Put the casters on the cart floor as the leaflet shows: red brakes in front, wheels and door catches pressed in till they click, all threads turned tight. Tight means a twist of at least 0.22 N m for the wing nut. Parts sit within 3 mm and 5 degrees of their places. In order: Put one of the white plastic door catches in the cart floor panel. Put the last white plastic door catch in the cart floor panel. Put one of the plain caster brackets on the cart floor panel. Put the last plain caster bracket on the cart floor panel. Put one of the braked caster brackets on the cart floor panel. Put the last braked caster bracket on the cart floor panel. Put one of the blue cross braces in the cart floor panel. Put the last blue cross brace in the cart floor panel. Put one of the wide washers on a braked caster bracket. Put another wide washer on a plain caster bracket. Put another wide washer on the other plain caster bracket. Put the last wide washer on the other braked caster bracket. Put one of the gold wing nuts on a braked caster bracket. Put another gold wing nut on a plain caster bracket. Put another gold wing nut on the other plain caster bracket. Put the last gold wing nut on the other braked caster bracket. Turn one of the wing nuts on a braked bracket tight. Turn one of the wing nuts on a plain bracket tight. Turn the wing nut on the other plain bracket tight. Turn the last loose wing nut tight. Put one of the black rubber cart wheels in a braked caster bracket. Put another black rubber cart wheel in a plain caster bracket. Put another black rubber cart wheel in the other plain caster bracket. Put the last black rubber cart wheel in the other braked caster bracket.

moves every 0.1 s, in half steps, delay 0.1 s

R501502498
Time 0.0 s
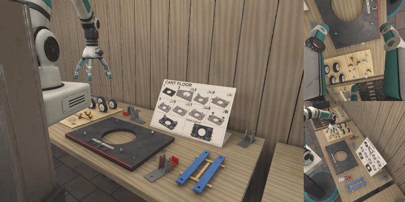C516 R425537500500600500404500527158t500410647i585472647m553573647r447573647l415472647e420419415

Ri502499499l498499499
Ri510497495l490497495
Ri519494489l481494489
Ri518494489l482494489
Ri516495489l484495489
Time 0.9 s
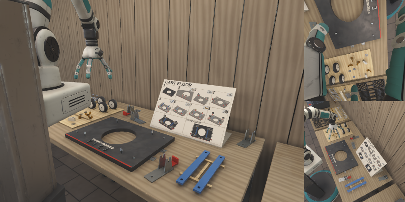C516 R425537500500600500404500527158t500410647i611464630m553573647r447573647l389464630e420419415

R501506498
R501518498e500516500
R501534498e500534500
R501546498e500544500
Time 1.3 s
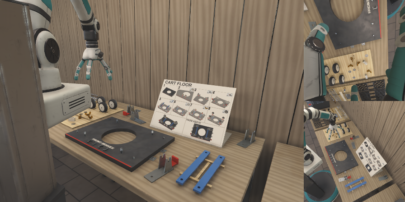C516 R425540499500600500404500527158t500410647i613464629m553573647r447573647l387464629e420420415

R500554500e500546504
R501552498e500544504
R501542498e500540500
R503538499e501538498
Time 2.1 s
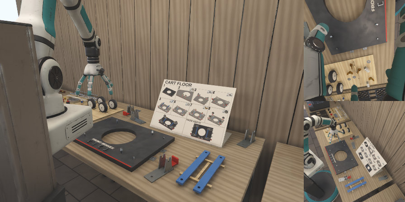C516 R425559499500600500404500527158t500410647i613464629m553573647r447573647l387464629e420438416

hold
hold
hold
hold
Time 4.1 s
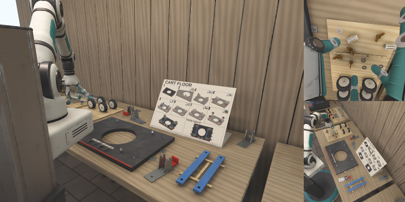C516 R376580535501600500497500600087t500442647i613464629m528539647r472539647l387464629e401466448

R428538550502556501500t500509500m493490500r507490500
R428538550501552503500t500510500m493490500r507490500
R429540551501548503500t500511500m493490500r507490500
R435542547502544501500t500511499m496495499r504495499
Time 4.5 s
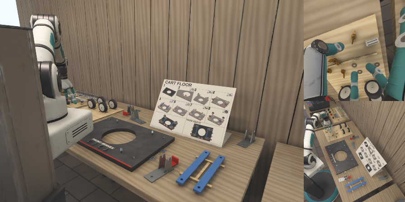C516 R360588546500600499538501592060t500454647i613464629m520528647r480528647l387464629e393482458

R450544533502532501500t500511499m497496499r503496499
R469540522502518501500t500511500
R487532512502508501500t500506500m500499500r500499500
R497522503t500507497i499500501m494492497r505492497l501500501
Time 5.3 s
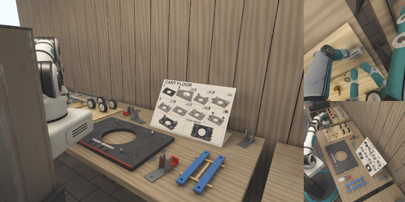C516 R350599554500600500557500582037t500471646i613463629m515520646r485520646l387463629e386504465

Rt500499500m501501500r500501500
Rt500498502i502499498m503504502r498504502l498499498
hold
R502500496i501500500l499500500
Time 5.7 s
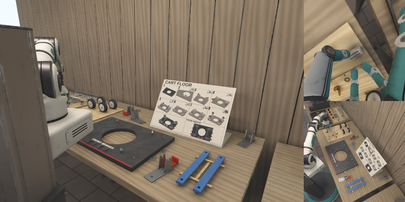C516 R350599554500600500557500582037t500472646i613463629m515521646r485521646l387463629e386503465

hold
hold
hold
R499518497
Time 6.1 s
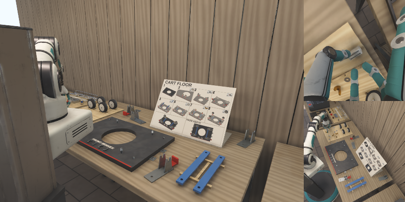C516 R350599554500600500557500582038t500473647i613463629m516522647r485522647l387463629e386503464

R495534496502498501500
R496540498
R499534497
R501522498
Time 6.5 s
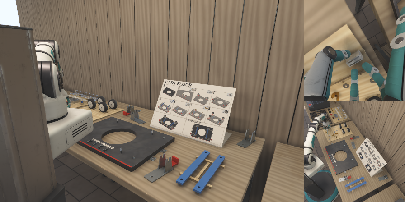C516 R349606553500600500556500583038t500473647i613463629m516522647r485522647l387463629e386506465

hold
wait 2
Rt500504500m498497500r502497500
Rt500508500m496494500r504494500
Rt500510500m494491500r506491500
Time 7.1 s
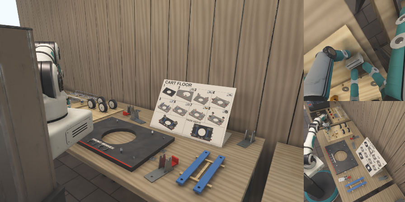C516 R349607553500600500556500583037t500474647i613463629m516522647r485522647l387463629e385508465

Rt500511500m493490500r507490500
Rt500504498m497496498r503496498
Rt500515491i498501502m491489492r508488492l502501502
Rt500525482i495501504m486481485r514481485l505501504
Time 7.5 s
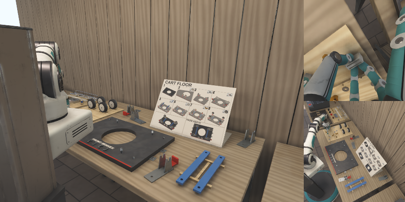C516 R349607553500600500556500583017t500484647i613463629m510513648r490513648l387463629e385508465

Rt500531477i493502506m484477481r516477481l507502506
Rt500530477i494502505l506502505
Ri494502505l506502505
Ri494502505m487477482r514477481l506502505
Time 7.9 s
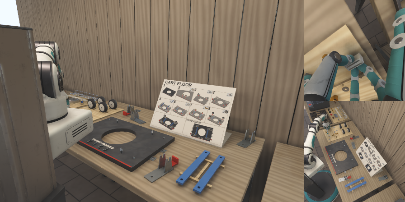C516 R349607553500600500556500583012t500487645i607465634m507512645r493512645l393465634e385508465

Ri494502504l506502504
Ri494502504l506502504
R501490498
R503470497i495502503l505502503
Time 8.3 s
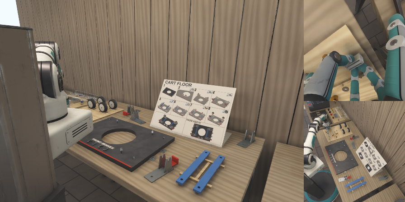C516 R349607553500600500556500583012t500487645i599468640m507512645r493512645l401468640e385508465

R512454486
R530450465500496500500
R543452446500494500500i497501502m488477482r513476481l503501502
R557464430500492500500
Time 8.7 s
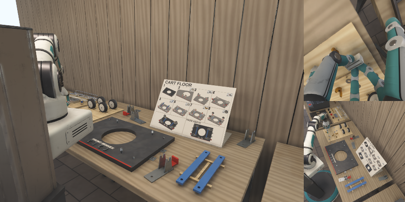C516 R352599550500600501555500584012t500487645i595469643m507512645r493512645l405469643e387497463

R566480419498488499500
R574490409498488499500
R579496403498486499500
R584500396500486500500
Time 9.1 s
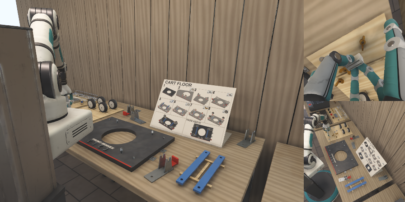C516 R365594534500600501548499588012t500487645i593470644m507512645r493512645l407470644e394474453

R586502395498486499500
R583500398498486499500i501500499m489476482r512476481l499500499
R578500404498488499500
R564502422498492499500
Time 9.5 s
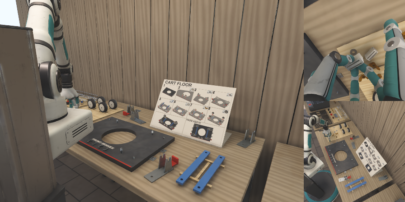C516 R383594512499600501538499592012t500486645i593470644m507512645r493512645l407470644e403459442

R543502448498496499500i498500501l502500501
R523502470498498499500
hold
hold
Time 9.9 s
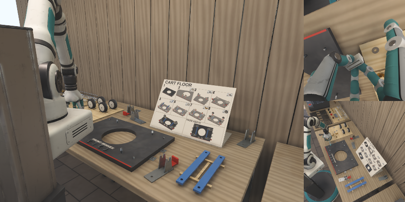C516 R393594499499600501534500594012t500486645i592470644m508512645r493512645l408470644e408453435

Rr511475481
hold
hold
hold
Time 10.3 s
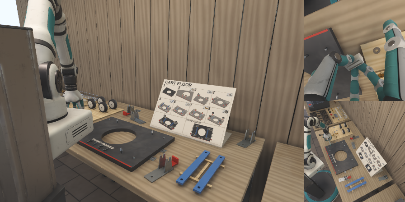C516 R393594499500600500534500594012t500486645i591470645m508512645r493512645l409470645e408453435

Rm490475482
R503502499
hold
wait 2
B498500496
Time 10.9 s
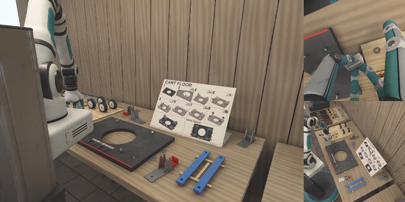C516 R393594499500600500534500594011t500486645i591470645m508511645r493512645l409470645e408453435

B492500484
Rm490476483r510475482 B484501468
B476501454
B470502443
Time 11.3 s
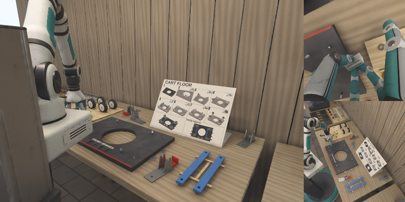C516 R399594497500600500539500592012t500486645i591470645m508512645r493512645l409470645e410453432

B467503435
B466503433
B468502437
Rm491475483 B472502444
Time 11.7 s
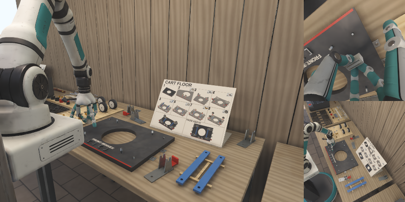C516 R418594485500600500555500583012t500486645i591470645m508512645r492511645l409470645e416453419

B478501456
B485501471
hold
hold
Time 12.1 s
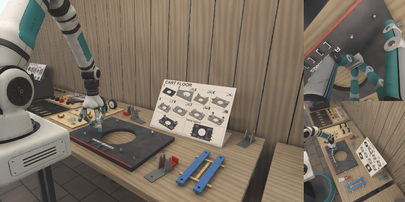C516 R429594473500600500566500575011t500486645i591470645m508511645r493511645l409470645e419453409

hold
Rm492475483r509475482
hold
hold
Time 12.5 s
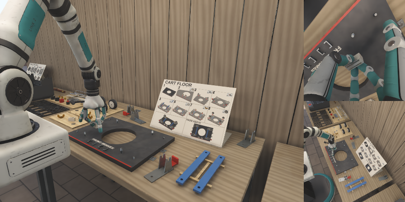C516 R430594474500600500566500575012t500486645i591470645m508511645r492511645l409470645e419453409

R502502473500498500500
R506502444500494500500
R510504413500490500500
R509510398500490500500
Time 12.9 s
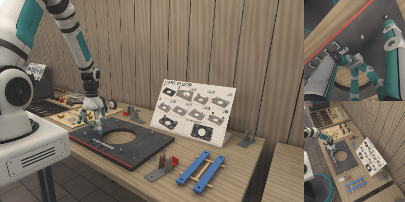C516 R430594466500600500564500577012t500486645i591470645m508511645r493511645l409470645e420451406

R507520419500492500500
R504526454
R501520481500498500500t500530476r508475482
hold
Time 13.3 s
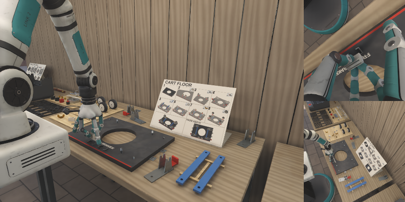C516 R432598451500600500560500580012t500486645i591470645m508511645r492511645l409470645e421448400

R501502498
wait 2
R502506501498502499500
R500510504496504498500
R498512504496504498500
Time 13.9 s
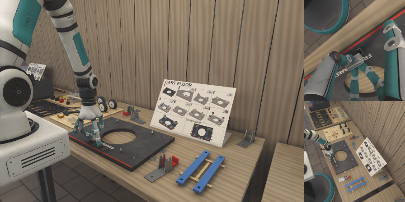C516 R432599451500600500561500579012t500486645i591470645m508511645r492511645l409470645e421448401

R500512500
R500512500m493475483r507474483
R500512500
R501512498
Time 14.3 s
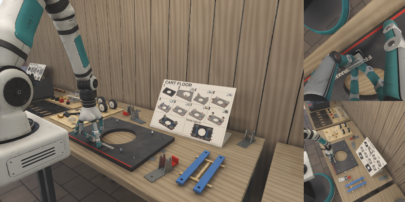C516 R432601452501600498562501579012t500486645i591470645m508511645r492511645l409470645e421450404

R501512498
R501512498
R500512500
R500514500
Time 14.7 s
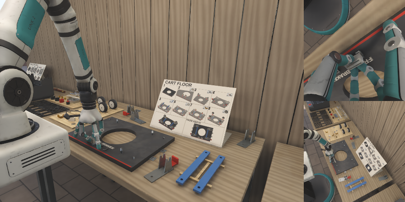C516 R432604452501600498562501579012t500486645i591470645m508511645r492511645l409470645e421451406

R500514500
R501514498
R501518498m494476484r506475483
R501522498t500530477m484479481r515478481
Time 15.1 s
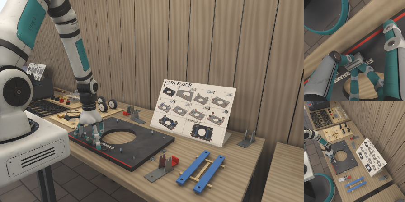C516 R432605452501600499562501579011t500486645i591470645m508511645r492511645l409470645e422452407

R500526500
R500528500
R502502501
hold
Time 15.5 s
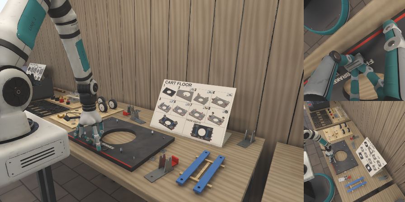C516 R431605452501600498562501579011t500486645i591470645m507511644r494511645l409470645e422452408

hold
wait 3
R502502501t500521487m490485489r510485489
R502500501501500498500t500505498m497496498r503496498
Rt500499500m500501500r500501500
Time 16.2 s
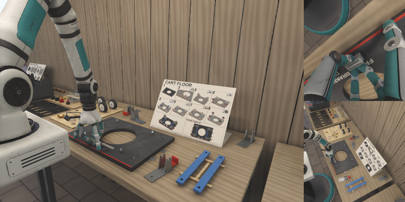C516 R432605452501600498562501579011t500486645i591470645m507511645r494512645l409470645e422452407

R502496501
R500482500t500500499m500501499r500500499
R495468507m501501499r499501499
R475462535500494500500t500498499m502503500r498503500
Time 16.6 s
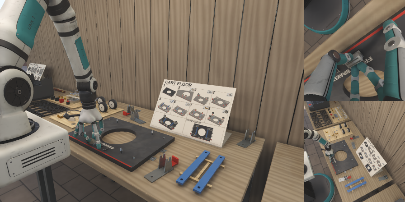C516 R431602452501600498562501579015t500483646i591470645m508513645r493513645l409470645e421451406

R451466566500486500500t500492500i509497495m505507501r494507501l491497495
R435478590500482500500t500491501i513496492m507508502r493508502l487496492
R429490600499478502500t500493501i512496492r494506501l488496492
R425498603501476503500i509497493l491497493
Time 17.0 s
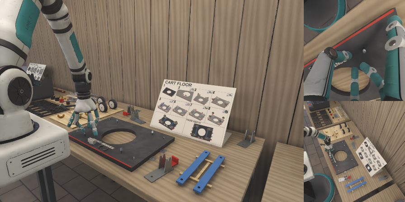C516 R420596468502600498553500585031t500476646i600467640m513519646r487519646l400467640e416451407

R425500603502476501500i508497493r498502500l492497493
R425502603502474501500t500499500i508497493m501501500l492497493
R425502603501474503500
R425502603501474503500i504499497l496499497
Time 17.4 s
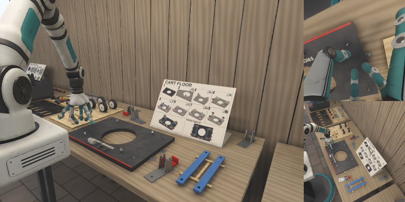C516 R404595491502600499536501593037t500474646i610464632m515522646r485522646l390464632e408460418

R427502604502474501500l498500498
R427502604504476502500i501500499
R426500602504478502500
R432502593502482501500
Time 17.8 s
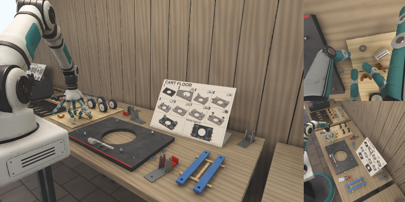C516 R387595514501600499517501598038t500473646i612463630m515522646r484522646l388464630e401474430

R443506581502486501500
R468516547
R489522515
R500516500
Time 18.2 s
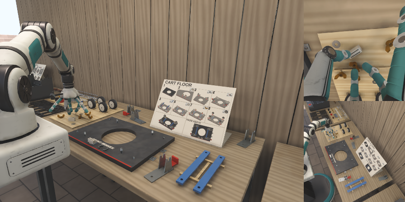C516 R377598528501600499509501600038t500473646i613463629m515522646r484522646l388464629e395491438

hold
hold
hold
hold
R500518494502498501500
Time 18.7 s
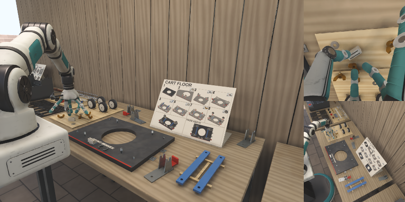C516 R377599528501600500509500600038t500473646i613463629m515522646r484522646l387464629e395492439

R497534490501498503500
R497540492
R499536497
R501522498
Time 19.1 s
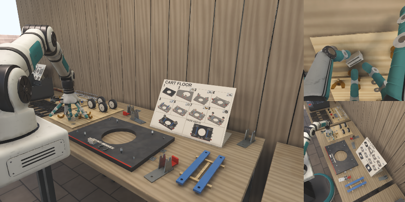C516 R377606527500600500508500600038t500473646i613463629m515522646r484522646l387464629e395494439

hold
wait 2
Rt500501500m500499500r500499500
Rt500504500m498496500r502496500
Rt500508500m495493500r504493500
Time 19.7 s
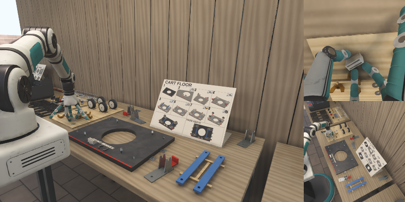C516 R377608527500600500508500600037t500474646i613463629m516522646r484522646l387464629e395495440

Rt500510500m494491500r506491500
Rt500511500m493490500r507491500
Rt500504498i499500501m497497498r503497498l500500501
Rt500513492i496502504m492490493r508490493l503501503
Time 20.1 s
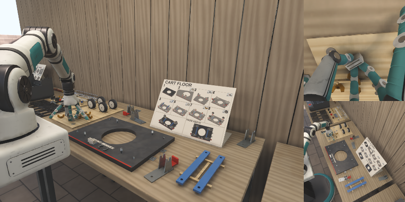C516 R377608527500600500508500600017t500484647i613463629m510513647r490513647l387464629e395495440

Rt500524482i494502505m487482484r513482484l505502505
Rt500529477i494502505m484477480r515478481l506502505
Rt500528478i494502505m486478481r514478482l506502505
Rt500527479i494502505m487478482r513479483l506502505
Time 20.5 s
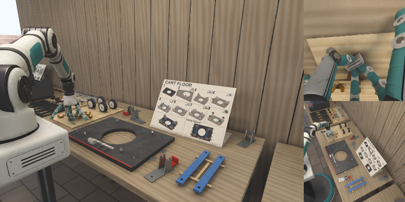C516 R377608527500600500508500600012t500486644i607465634m507512645r493512644l392465634e395495440

Ri494502505r513478483l506502505
Ri494502504r512478483l506502504
R501498498i494502504l506502504
R501486498i495502503l506502504
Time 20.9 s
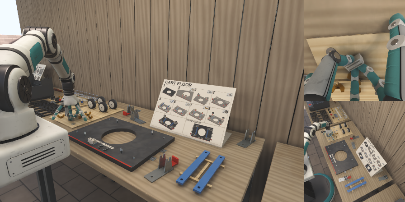C516 R377608527500600500508500600012t500486644i600468640m507512644r493512644l399468639e395495440

R502468494i494502503m488477482l507502504
R517448479500502500500
R535436456500506500500i495501502
R557448430500512500500i495501502r511478483l503501501
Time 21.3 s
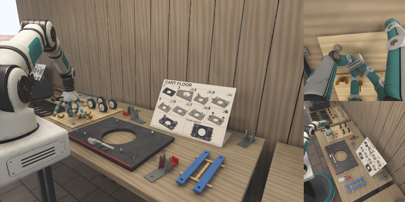C516 R379599525500600501510500600012t500486644i593470643m507512644r493512644l406470643e396489438

R570470412500514500500
R579486403500516500500m489477482l503501501
R579494401498518499500
R579500401498520499500
